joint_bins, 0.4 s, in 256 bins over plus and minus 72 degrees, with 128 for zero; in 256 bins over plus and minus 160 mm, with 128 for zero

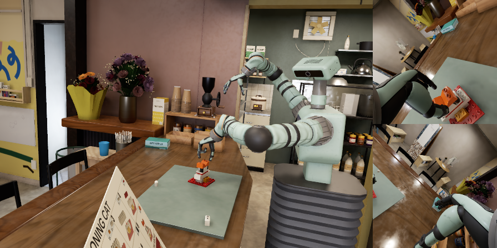R joints 131 65 -81 108 -114 105 -141, 421 -104 421, 0 0 -100, 100 0 0, 81, tips 13 -10 103, 18 89 104, 3 90 105. L joints 68 68 -62 119 79 -80 83, 488 186 130, 0 0 -100, -98 20 0, 28, tips 12 -11 104, 12 -67 105, 5 -37 56. Torso joints 316. Base. Camera 216 1400 526, 29 -94 -19, -95 -31 6

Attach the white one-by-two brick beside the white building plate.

128 128 128 128 128 128 128 255 128 128 128 128 128 128 128 128 128 133 138 119 133 136 94 176 96 128 127 128 129 128 128 128 128 130 128 128 128 128
